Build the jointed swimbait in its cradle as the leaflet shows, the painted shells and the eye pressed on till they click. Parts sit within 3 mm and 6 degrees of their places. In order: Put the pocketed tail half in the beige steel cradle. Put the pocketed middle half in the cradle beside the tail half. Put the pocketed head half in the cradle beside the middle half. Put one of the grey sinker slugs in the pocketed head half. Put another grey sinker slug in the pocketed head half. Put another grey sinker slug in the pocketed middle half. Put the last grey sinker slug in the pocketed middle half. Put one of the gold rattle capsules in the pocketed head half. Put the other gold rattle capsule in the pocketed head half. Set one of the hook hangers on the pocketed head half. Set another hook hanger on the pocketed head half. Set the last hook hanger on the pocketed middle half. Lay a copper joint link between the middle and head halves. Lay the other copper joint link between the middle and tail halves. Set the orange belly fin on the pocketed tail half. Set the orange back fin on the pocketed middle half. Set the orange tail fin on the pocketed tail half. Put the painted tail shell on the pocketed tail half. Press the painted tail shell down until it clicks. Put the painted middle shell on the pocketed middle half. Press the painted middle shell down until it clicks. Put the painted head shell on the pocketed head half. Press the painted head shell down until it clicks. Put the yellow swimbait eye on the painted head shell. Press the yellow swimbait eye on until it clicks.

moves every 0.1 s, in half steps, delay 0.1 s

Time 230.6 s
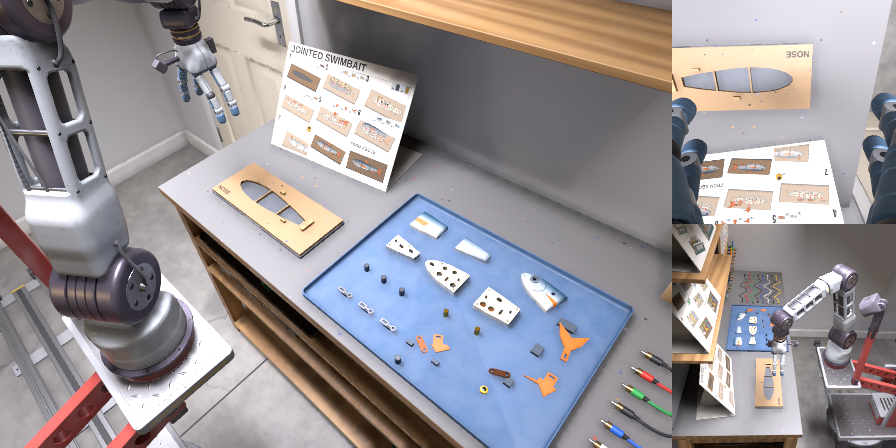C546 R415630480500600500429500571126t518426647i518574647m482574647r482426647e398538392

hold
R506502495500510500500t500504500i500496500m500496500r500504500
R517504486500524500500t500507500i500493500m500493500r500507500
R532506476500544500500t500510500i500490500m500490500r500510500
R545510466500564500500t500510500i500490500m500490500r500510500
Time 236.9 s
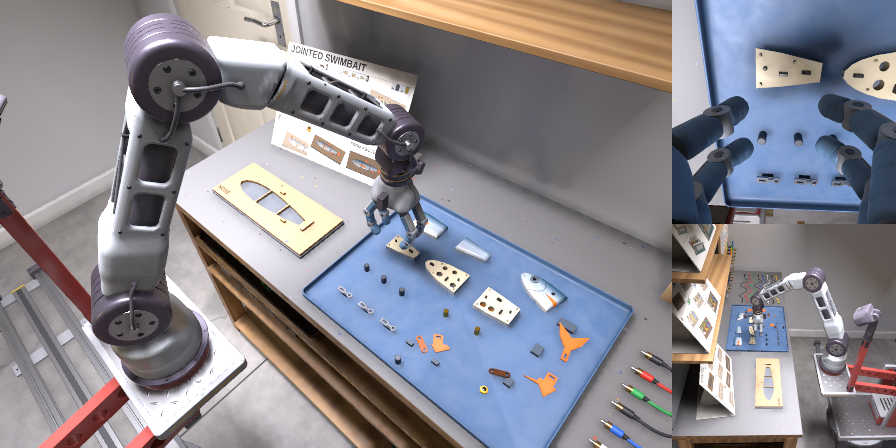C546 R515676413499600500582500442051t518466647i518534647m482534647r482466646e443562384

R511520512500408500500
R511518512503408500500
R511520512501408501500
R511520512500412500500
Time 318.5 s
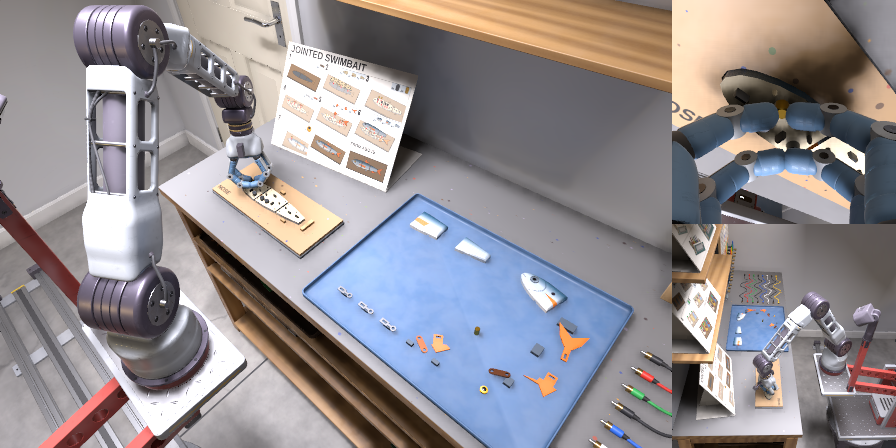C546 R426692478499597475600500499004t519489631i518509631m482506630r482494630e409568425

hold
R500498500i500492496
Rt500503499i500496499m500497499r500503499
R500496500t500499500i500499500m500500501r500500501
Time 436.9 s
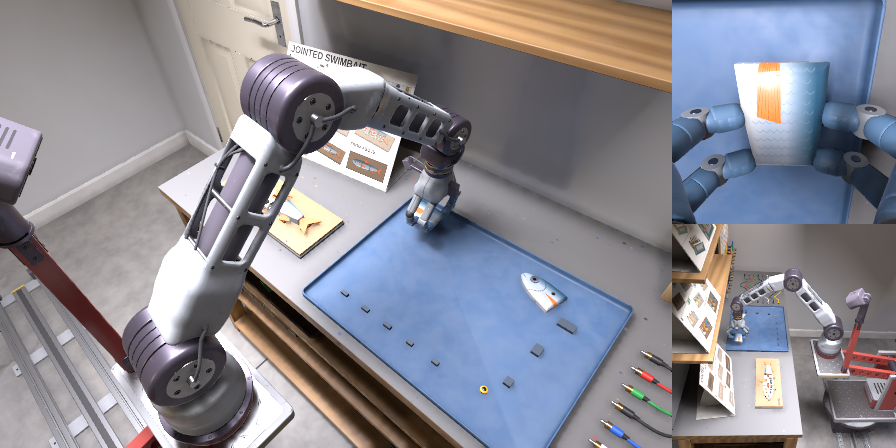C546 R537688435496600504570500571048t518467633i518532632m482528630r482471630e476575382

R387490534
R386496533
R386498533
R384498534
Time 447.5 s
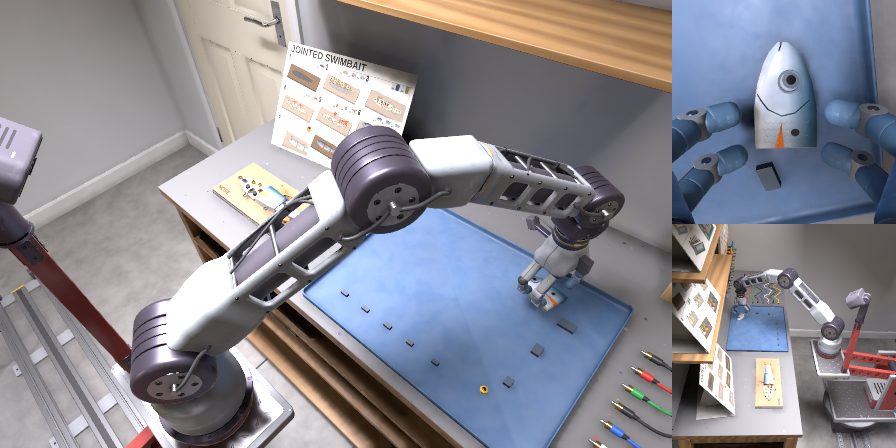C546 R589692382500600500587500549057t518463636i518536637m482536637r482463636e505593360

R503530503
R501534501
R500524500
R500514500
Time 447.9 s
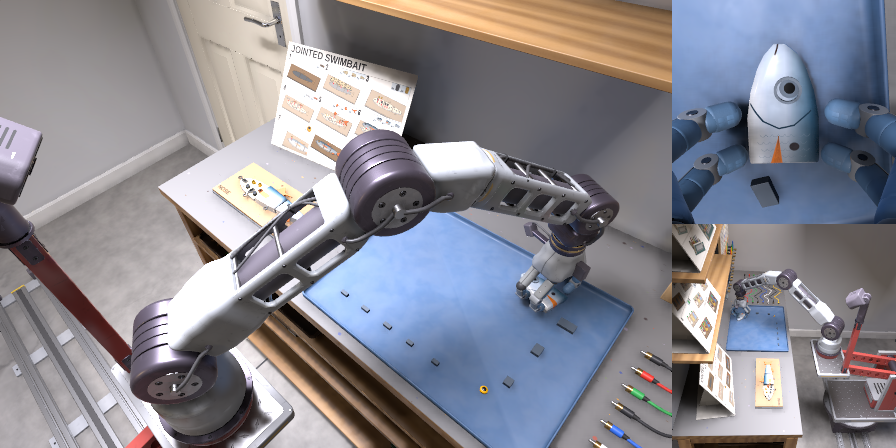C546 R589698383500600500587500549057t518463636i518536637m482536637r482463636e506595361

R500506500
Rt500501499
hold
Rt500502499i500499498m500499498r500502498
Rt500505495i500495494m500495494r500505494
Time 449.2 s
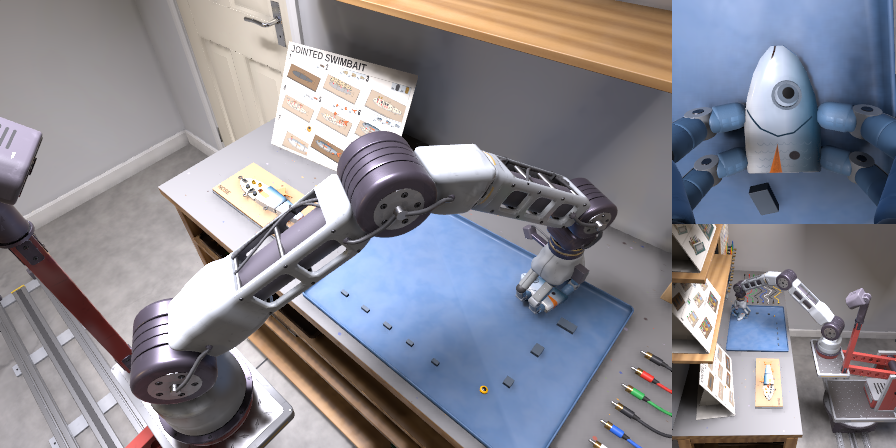C546 R589699383500600500587500549045t518468634i518529631m482533632r482466633e507596361

Ri500491497r500516495
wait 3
R500480500
R497458503
R483434511
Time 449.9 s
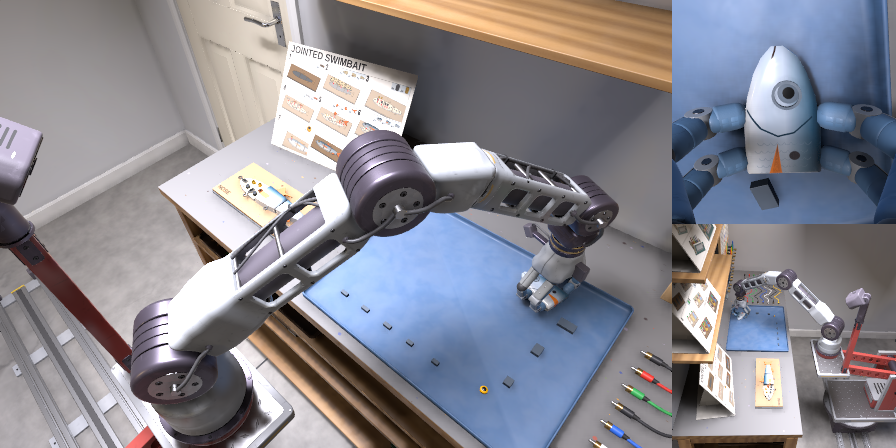C546 R589696383500600500587500549045t518468634i518529631m482533632r482466633e506595361

R462428524500498500500
R431446540500496500500
R407478556499496501500
R394494563500496503500
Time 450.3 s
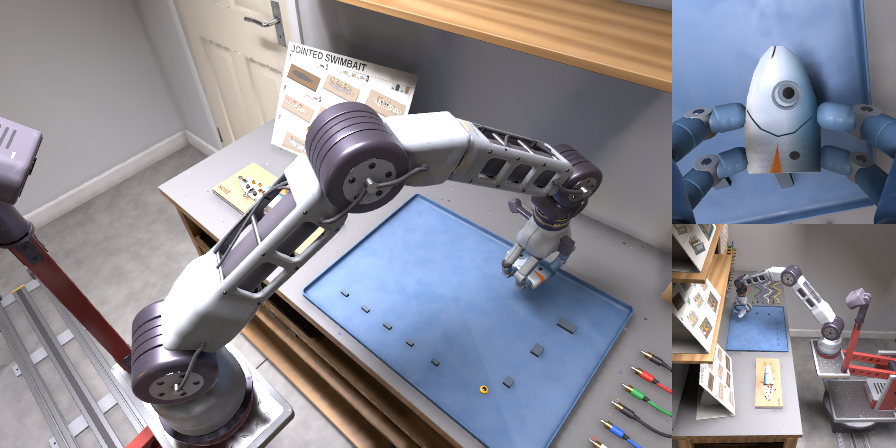C546 R578684389501600500586500550045t518468634i518529631m482533632r482466633e498585362

R392498562501494501500
R393498561501494501500
R394498563501494501500
R393498564
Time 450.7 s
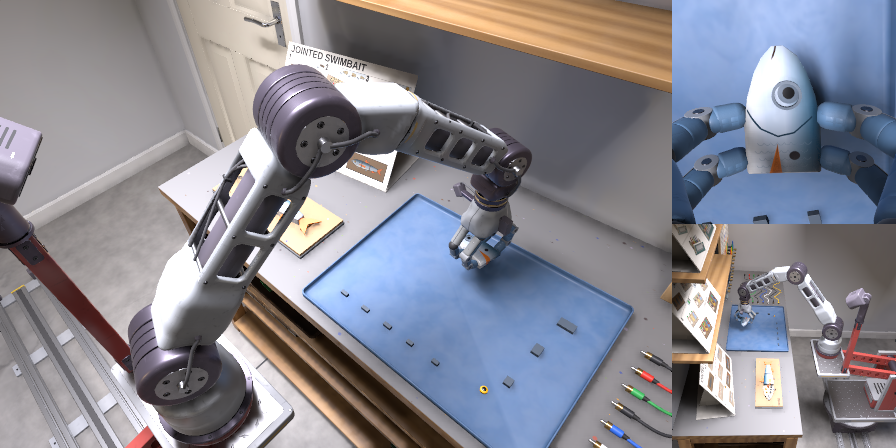C546 R558684401500600500585500553045t518468634i518529631m482533632r482466633e484574367

R393498564501496501500
R394500563501494501500
R393498561501494501500
R393498561500496503500t500507498i500491498
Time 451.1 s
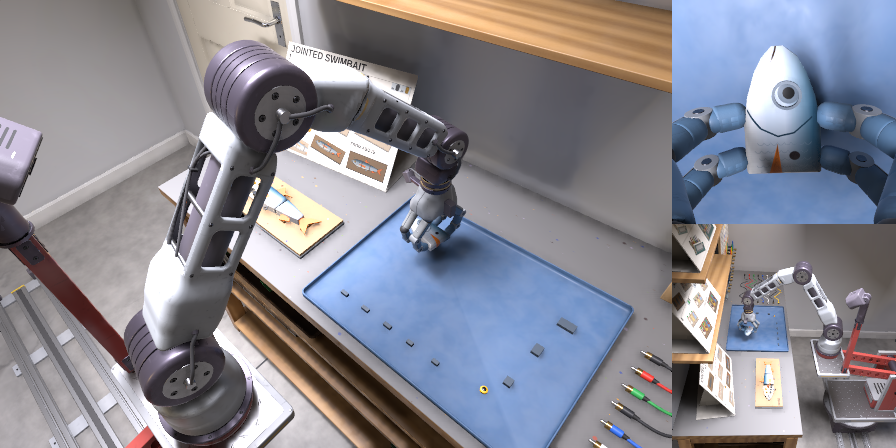C546 R535684415500600500583500556045t518468634i518529631m482533632r482466633e471566371

R394498563500496503500
R394498563501494501500
R393498564501494501500
R394500563501494501500
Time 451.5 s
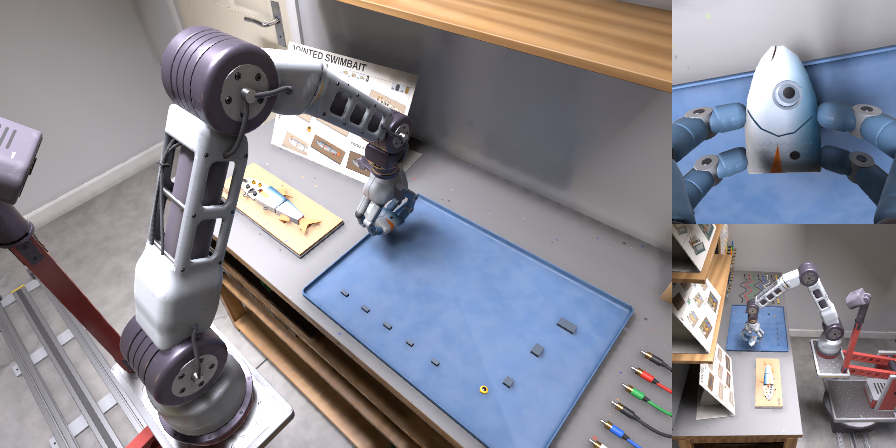C546 R509683430500600501580500560045t518469634i518530631m482533632r482466632e459562376

R394500563
R393498561501496501500
R392498562501494501500
R393500561501494501500
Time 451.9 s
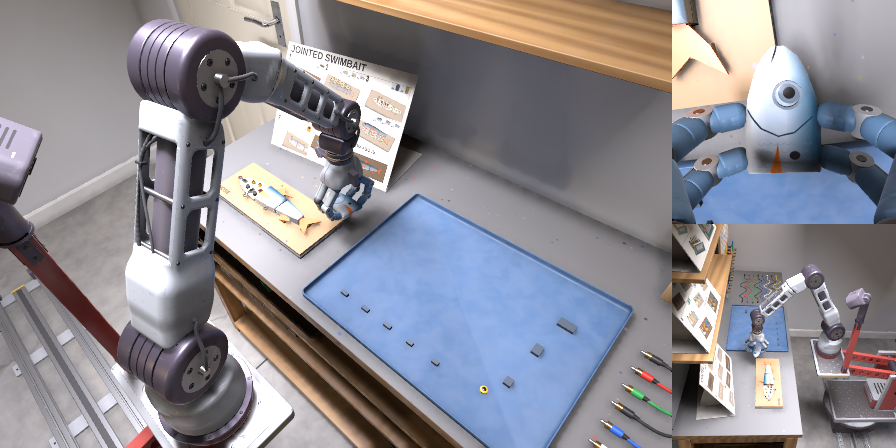C546 R486683443499600501578500563045t518469634i518530631m482533632r482466632e449561380

R394500563501494501500
R394498563
R394498563500496503500
R394498563500494503500t500507497m500487497r500515496
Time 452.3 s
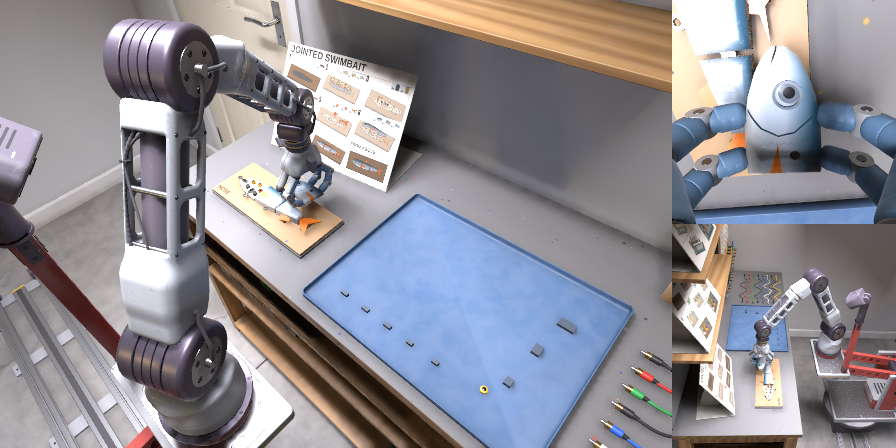C546 R462683457499600501576500565045t518469634i518530631m482533632r482466632e439561386

R394500563501494501500
R394500560503494503500
R400502557
R415512549501496501500
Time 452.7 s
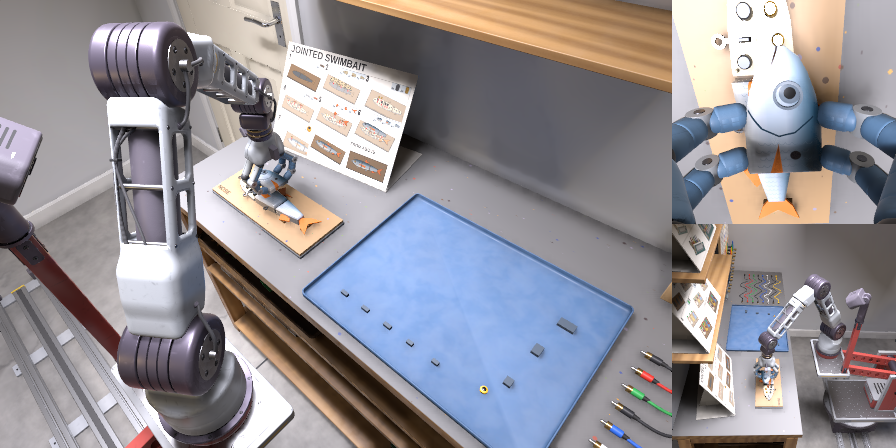C546 R442683469498600501573500568044t518469634i518530632m482534633r482466633e430564393

R435524539
R462534524501498501500
R484534509
R496522501
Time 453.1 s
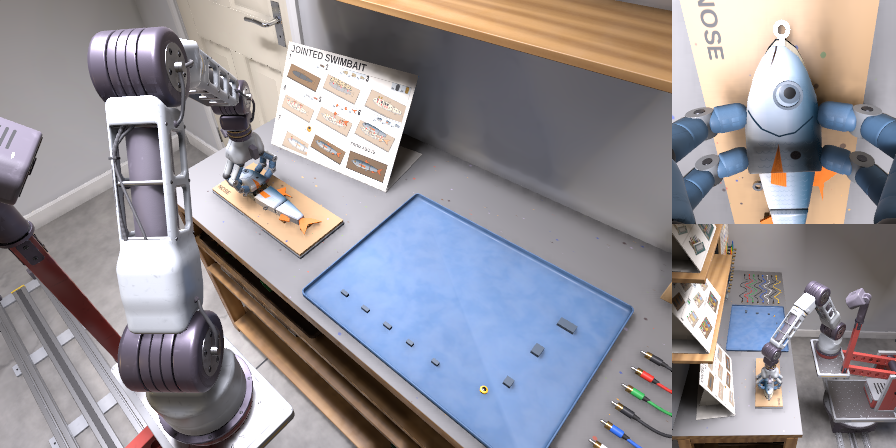C546 R428688477498600502572500570044t518469634i518530632m482534633r482466633e425568400

hold
hold
hold
R501502501
R501504504499500499500
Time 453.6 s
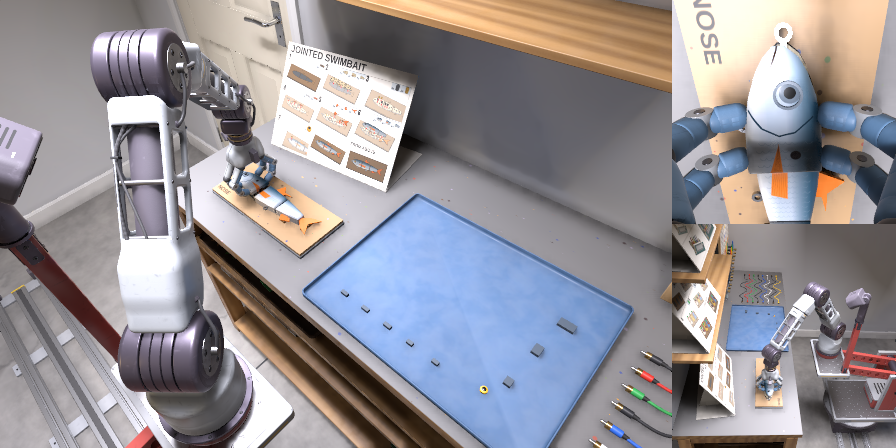C546 R428690477497600502572500570044t518469634i518530632m482534633r482466633e425569402

R501506504
R501506501
R500506500
R500506500
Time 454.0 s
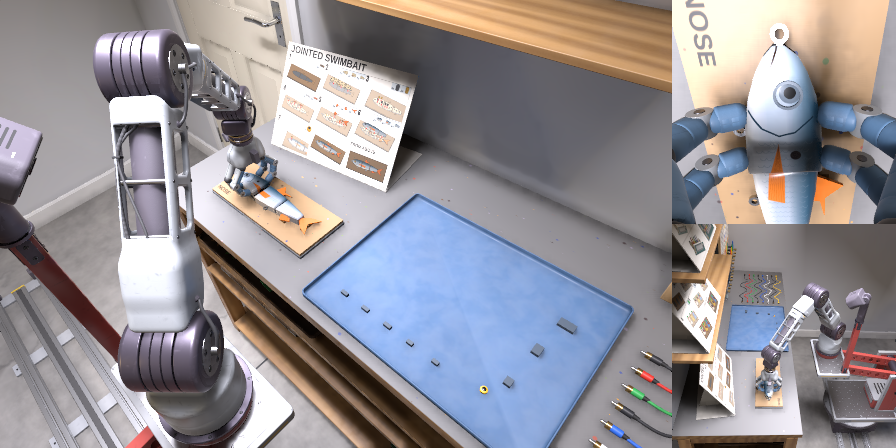C546 R428692478498600501572500570044t518469634i518530632m482534633r482466633e425570403

R500506500
R500506500
R500506500
R500506500
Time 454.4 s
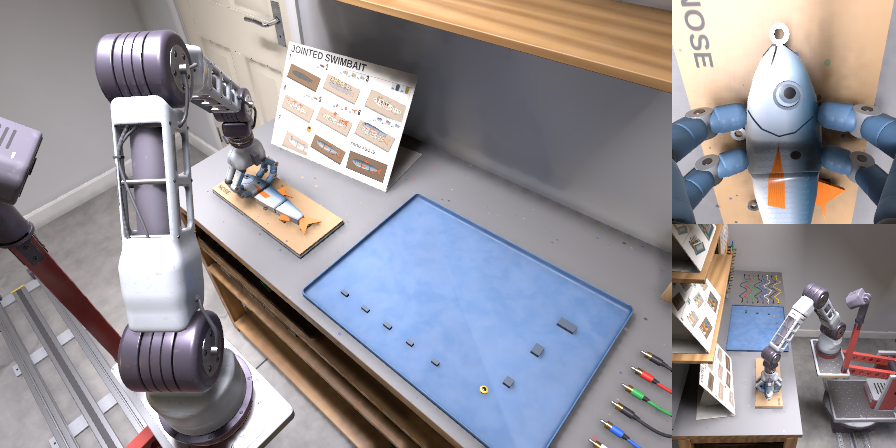C546 R428693478498600502572500570044t518469634i518530632m482534633r482466633e425571403

R500504500
R500502500
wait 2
R500502500t500504498i500495499m500493498r500507498
Rt500501500i500499500m500499500r500501500
Rt500499501i500501500m500500501r500500501
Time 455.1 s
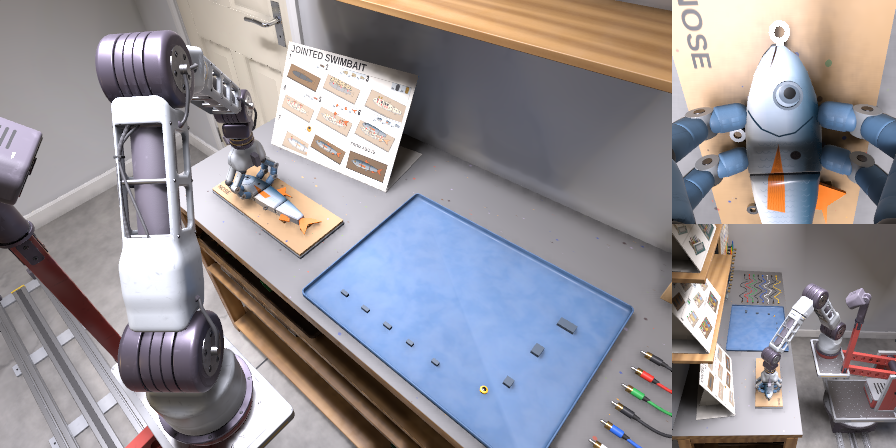C546 R428694478498600502572500570045t518469633i518530632m482534633r482466633e425571404

R500500500t500499502m500501502r500500502
R500496500t500499503i500501500m500501503r500499503
R500494500t500499503i500501500m500501503r500499503
R500490500t500499503i500502500m500502504r500498504
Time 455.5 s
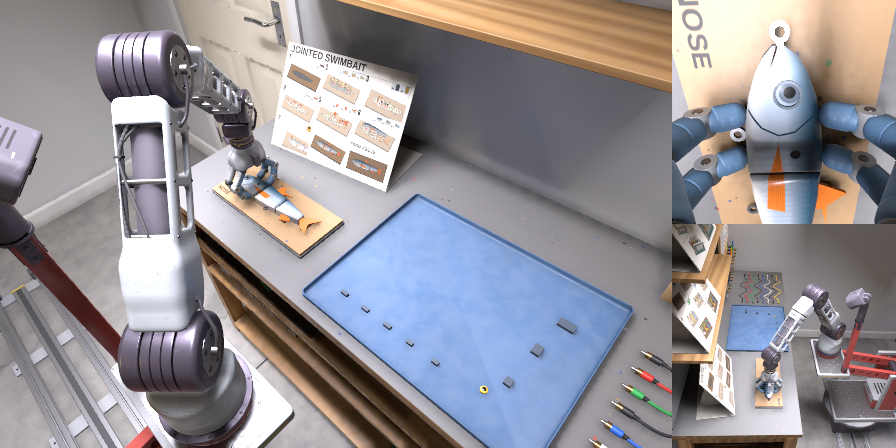C546 R428693478498600501572500570048t518467635i518532632m482536635r482464635e425571404

R500486500t500499501r500499502
R496480496500500497500t500498500i500504504m500500501r500501500
R490478493497500494500t500498499i500504505m500498498r500501499
R481484482
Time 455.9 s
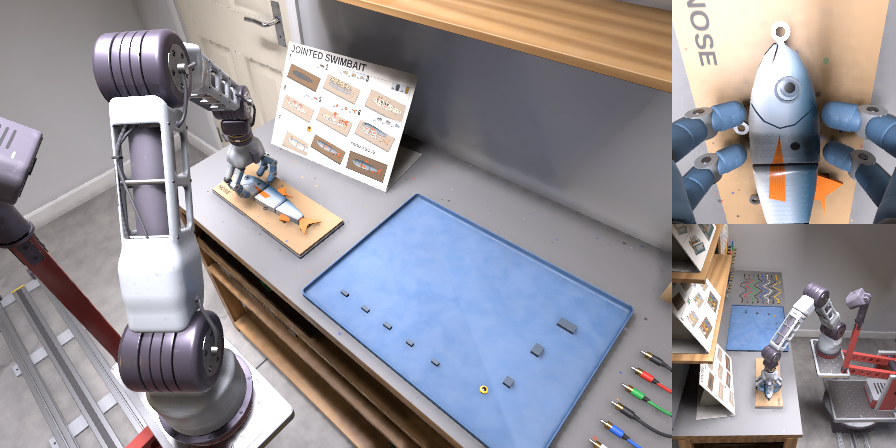C546 R428690477499600502572500570052t518466638i518534633m482538639r482463638e424570402

R473494476
R473500474
R477504478i500499500
R486508488
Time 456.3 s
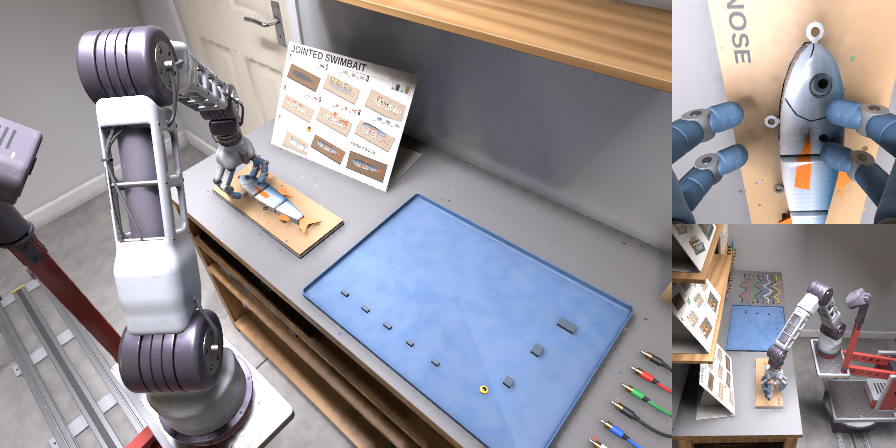C546 R423688474501600501572499570056t518464637i518537637m482536636r482463637e421567398

R494512497
R501516499
R500520497m500501501
R500524497
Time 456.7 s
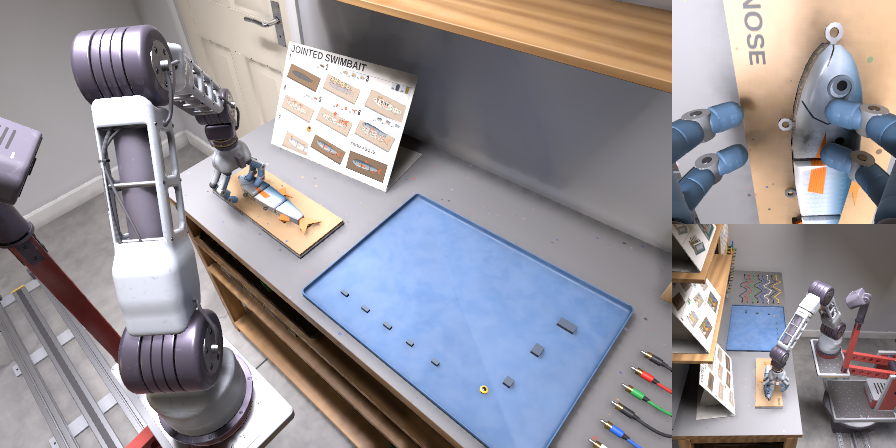C546 R421690472501600501572498570055t518464637i518536635m482535635r482463637e421567398

R500526497i500501502m500502502
R500526497
Ri500502504m500503504
Ri500503504m500504504
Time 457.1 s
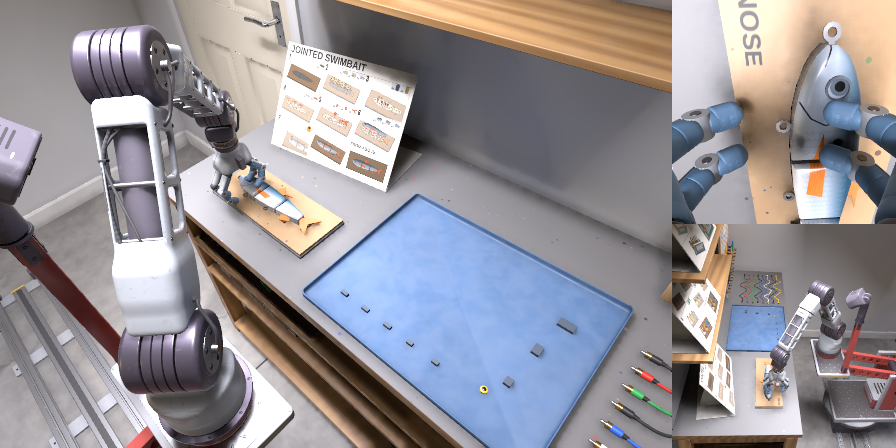C546 R421690472502600503572497570054t518464637i518535634m482534634r482463637e420567398

Ri500503505m500505505
R497514497
R499506496i500504505m500505505
R500498497m500505504
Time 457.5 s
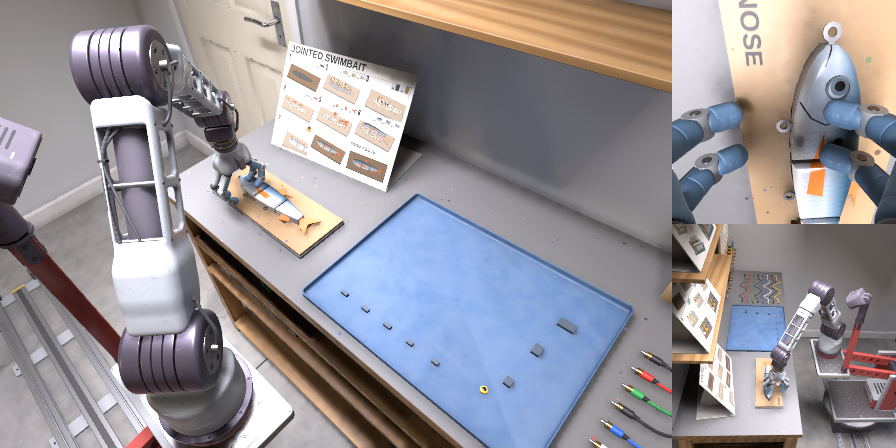C546 R421690472502600503572496570055t518464637i518535635m482535635r482463637e420567398

R500490497i500503503m500505503
R500492500
Ri500499499m500500499
Ri500498498m500497498
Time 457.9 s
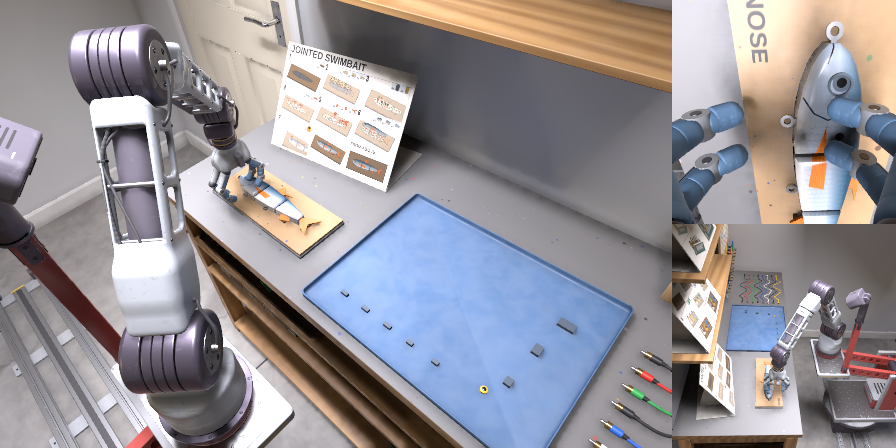C546 R421688471501600501572499570058t518464637i518539639m482540639r482463637e420566397

hold
R501496499t500501498i500499498m500498498r500502498
R503480497t500504494i500496494m500495494r500505494
R510464490t500507494i500492493m500492493r500508494
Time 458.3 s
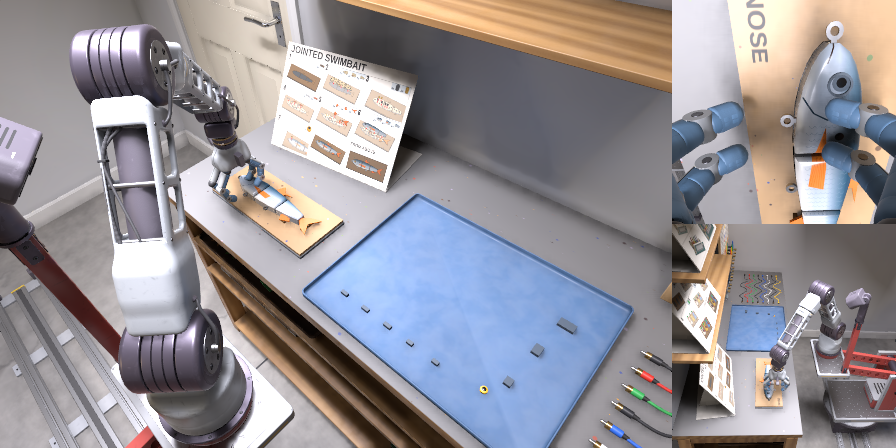C546 R421688471501600500571499570056t518465637i518537637m482537637r482464636e421566397

R531462469t501509496i500490495m500490495r500510496
R555470441497500500500i500490498m500490498r500510499
R571484423t500505500i500490500m500490500r500511500
R580496415497500497500t500503500i500495500m500495500r500505500
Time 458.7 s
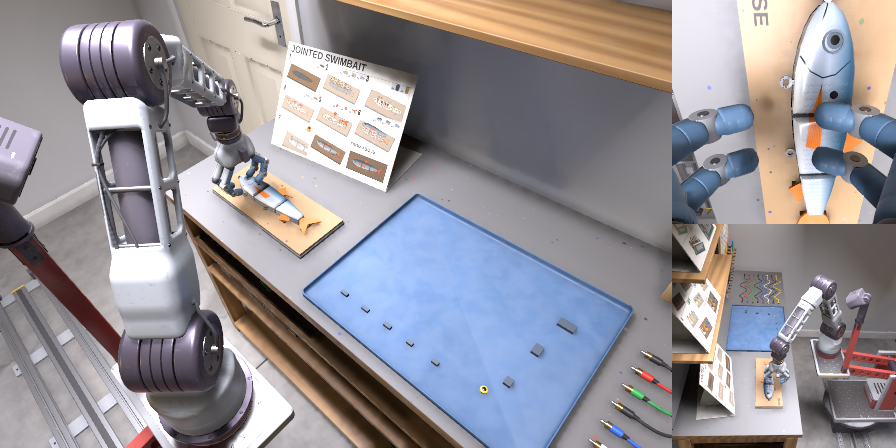C546 R426681466501600500571499570039t518473631i518528631m482528631r482473631e423561389

R584502411t500504500i500495500m500495500r500505500
R585504410t500504500i500495500m500495500r500503500
R584504408497500497500i500496500m500496500
R583502410t500503500
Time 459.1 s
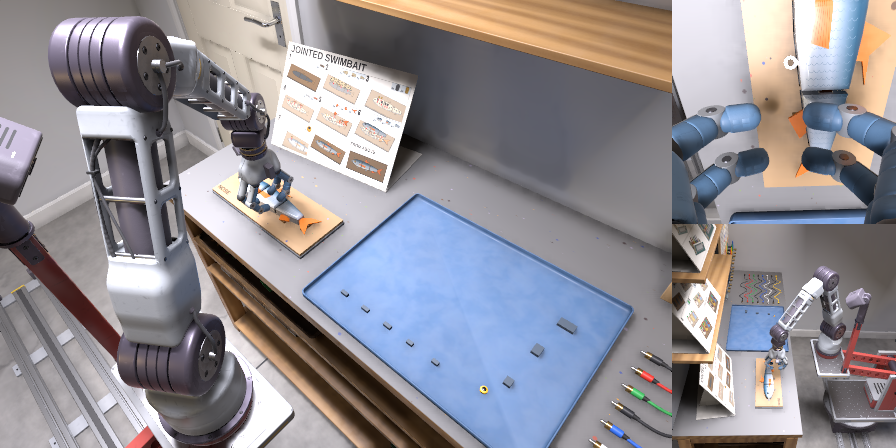C546 R443681448501600499571500570027t519478631i518521631m482520631r482481631e429556376

R583502410496500498500t500500499i500499499m500499499r500502499
R584504411496500498500t500502498i500495498m500495498r500505498
R584504411496498496500t500501500i500499500m500499500r500500499
R585502410t500501500i500499500m500499500r500501500
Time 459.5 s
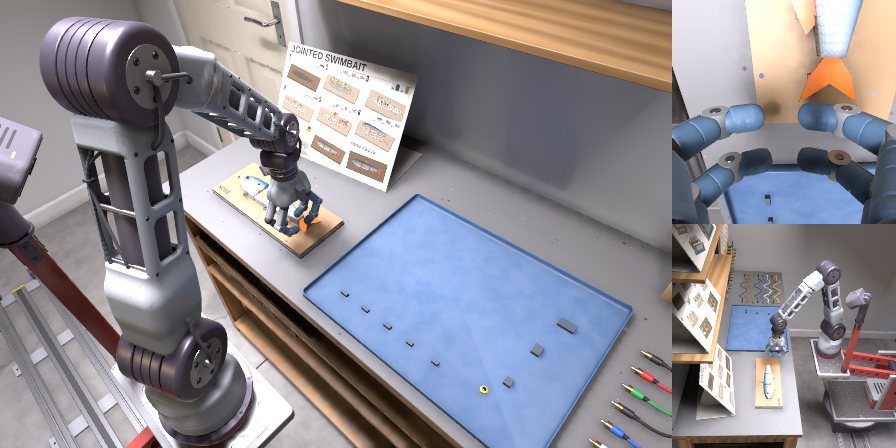C546 R461681428502600498571500570021t519480631i518517630m482517630r482483630e434553366

R585502410497500497500t500502501i500502501m500502501r500498501
R585504410
R584504411496500496500
R584502411
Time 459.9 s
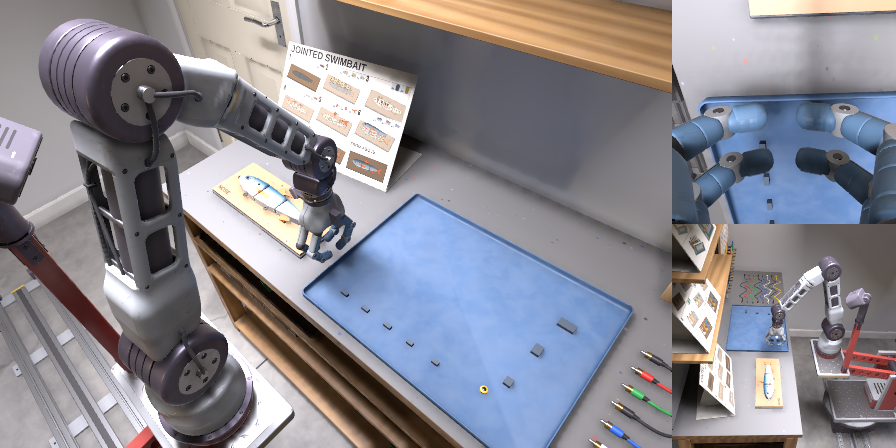C546 R481682406503600497571500570018t519482631i518516630m482516630r482484630e437551358

R585502410
R585504410496500498500
R585504410494500497500
R585504410496500496500
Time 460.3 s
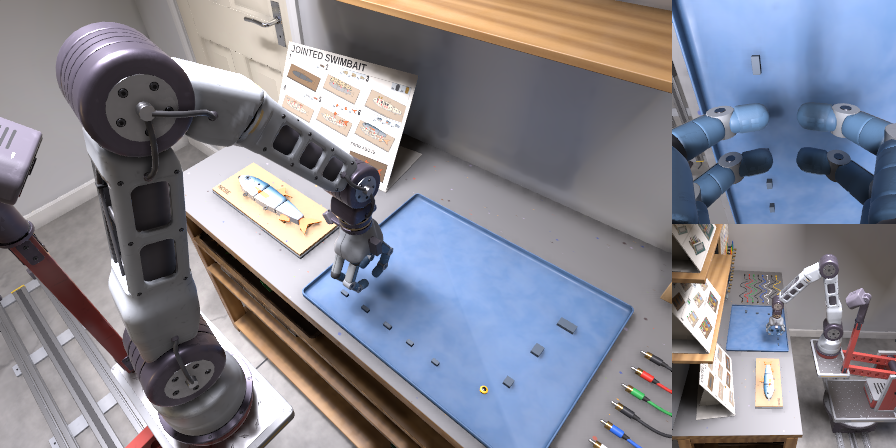C546 R497682389505600496571500570018t519483631i518517630m482517631r482483630e443551353

R585502410496500496500
R587504411
R587502411
R587504411497500497500
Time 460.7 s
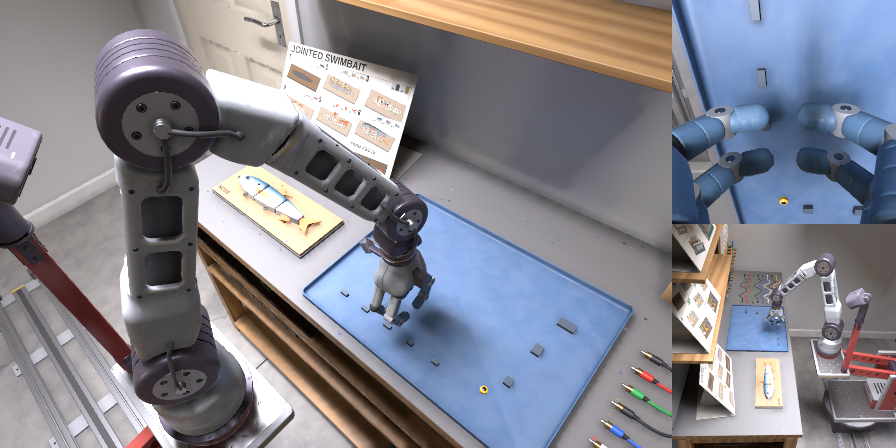C546 R517683367506600493571500570018t519483631i518517630m482517631r482483630e452553349

R585504410496500496500
R585504410
R585504413496498496500
R581508417
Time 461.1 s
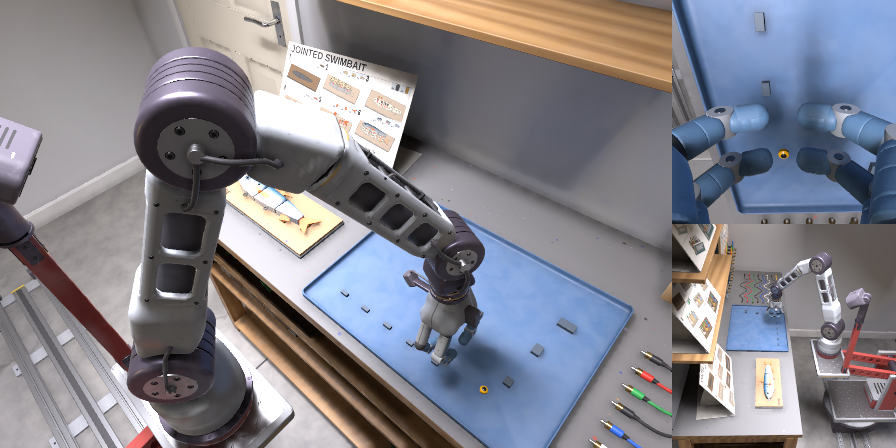C546 R535684348508599492571500570018t519483631i518517630m482517631r482483630e463557344

R566522430496500498500
R549536449
R528542474
R512536489
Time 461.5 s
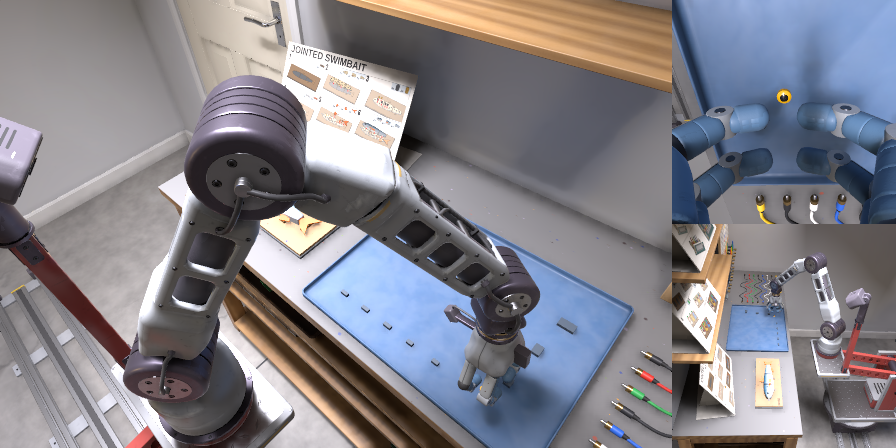C546 R549688333509599490571501571018t519483631i518517630m482517631r482483630e474562338

R504522499
hold
hold
hold
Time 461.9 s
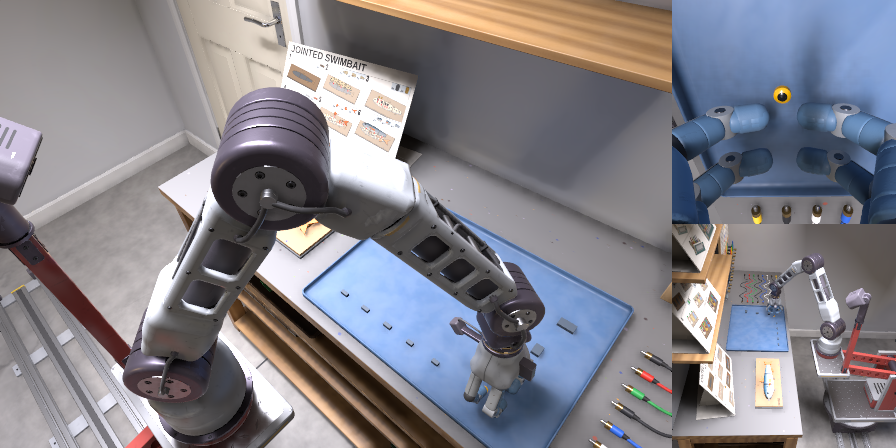C546 R551694331509599490571501571018t519483631i518517630m482517631r482483630e478565338

R497514500500500497500
R497528500
R497532500
R500526500
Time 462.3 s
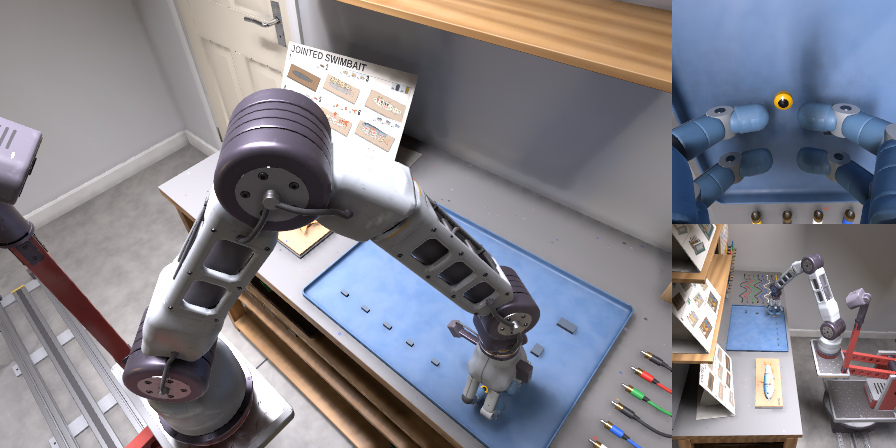C546 R551695331510599490571500571018t519483631i518517630m482517631r482483630e479565338

R500514500
hold
hold
Rt500503500i500497500m500497500r500503500
Rt500505500i500496500m500495500r500505500
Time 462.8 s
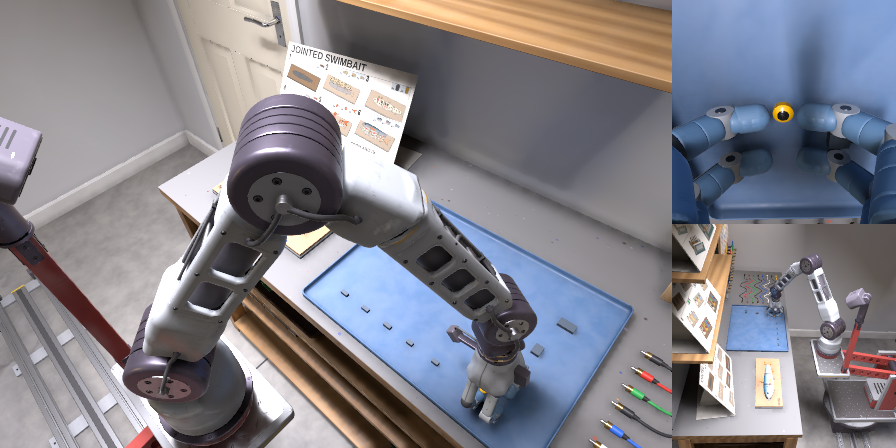C546 R551700331510599490571500571017t519483630i518517630m482517631r482483630e482567338

hold
Rt500503501i500496501m500495500r500505500
Rt500498501i500501501m500495500r500505500
Rm500495500r500505500
